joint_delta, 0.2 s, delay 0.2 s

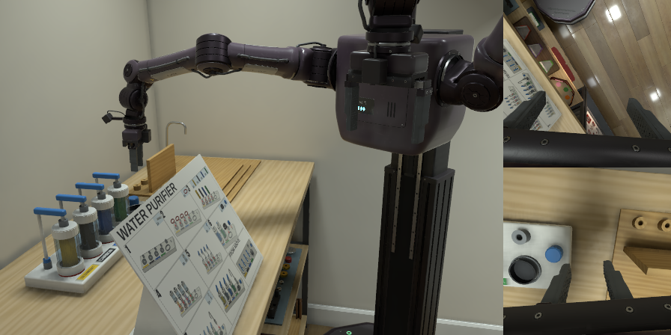R joints 102 25 109 59 72 20 51, 439 -648 914, 4 -3 -100, -73 -69 0, 43. L joints 157 29 -139 99 -78 53 140, 462 221 1178, 0 0 -100, 0 100 0, 110. Torso joints 709. Base. Camera 1113 620 1363, -64 -70 -32, -73 68 -2

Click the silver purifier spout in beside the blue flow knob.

R577579453534482518400492 L499500499500501499500500 B500500500
